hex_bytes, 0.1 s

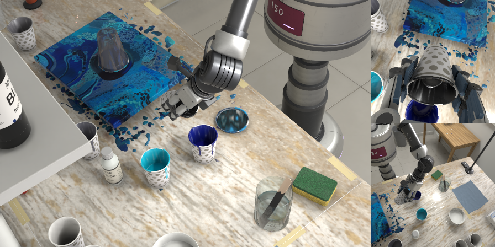R -75 977 867, -39 83 40, 73 1 68, 64. Camera 1133, -5 77 63, 100 6 0

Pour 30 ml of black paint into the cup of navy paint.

80080080080080080083F
